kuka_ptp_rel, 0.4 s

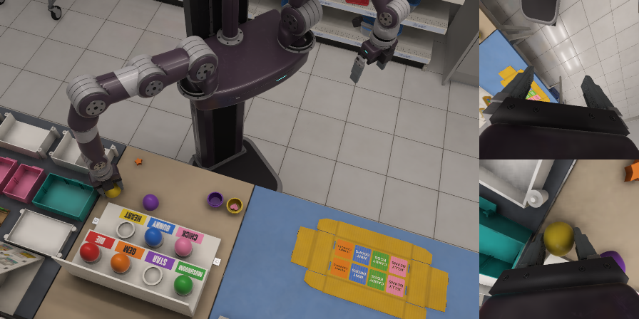R joints 88 81 -12 105 -1 6 -80, 75 -566 24, 0 1 -100, 13 99 1, 55. L joints 15 -2 5 124 0 53 -15, 324 255 424, 0 0 -100, 0 100 0, 94. Torso joints 845. Base. Camera 850 -556 1405, -41 28 -87, 52 85 3

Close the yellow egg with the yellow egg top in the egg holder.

R: PTP_REL {A1 -4.85, A2 -10.43, A3 2.42, A4 12.35, A5 -0.50, A6 -4.40, A7 7.54}
R: GRIP(43.2)
L: PTP_REL {A1 -0.09, A2 0.05, A3 -0.02, A4 -0.08, A5 -0.02, A6 0.05, A7 0.11}
